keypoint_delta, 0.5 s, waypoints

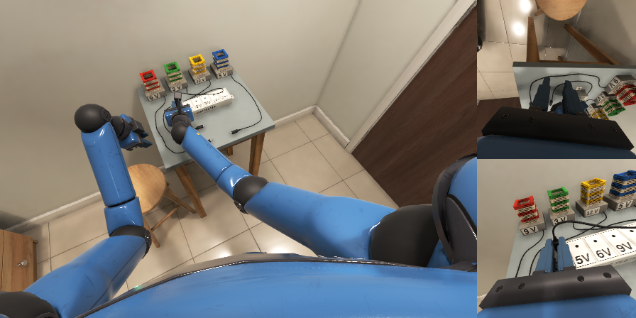R -247 639 631, -30 33 89, 95 0 32, 11. L -323 613 439, 15 91 38, -44 -28 85, 26. Camera 1502, 0 86 51, 100 0 0

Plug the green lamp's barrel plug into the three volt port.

R500510500510503503489503496 L499501501501500500501500500
